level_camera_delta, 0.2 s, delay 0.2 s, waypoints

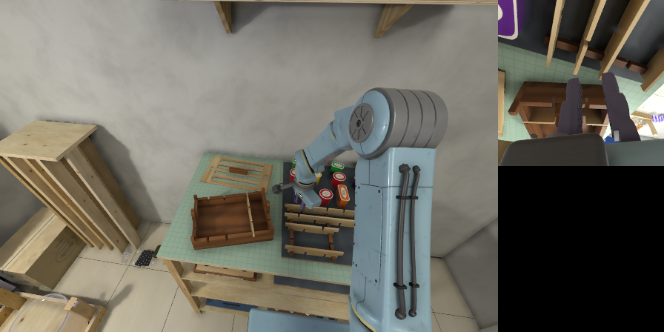R 180 614 478, 0 100 0, 40 0 -92, 20. Camera 740, 0 68 73, 100 0 0

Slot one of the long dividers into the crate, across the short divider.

R542505500500534500500
